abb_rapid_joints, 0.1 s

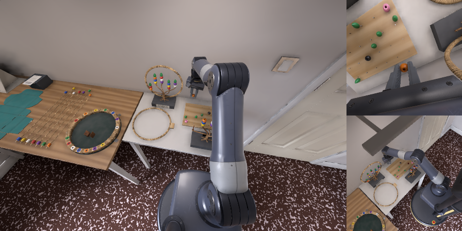R joints -15 56 52 0 72 25, 634 153 125, -1 0 -100, 18 98 0, 19. Torso joints 498. Base. Camera 14 169 714, 58 12 -81, 20 -98 0
MoveAbsJ [-14.9,55.8,52.3,0.1,72.2,25.2], vmax, fine, tool0;
g_MoveTo 19.1;
Set_torso [497.9];
Set_base [0.0,0.0,0.0];

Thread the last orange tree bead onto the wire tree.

MoveAbsJ [-15.2,50.5,58.9,0.0,71.0,10.6], vmax, fine, tool0;
g_MoveTo 9.1;
Set_base [0.0,-0.1,0.0];
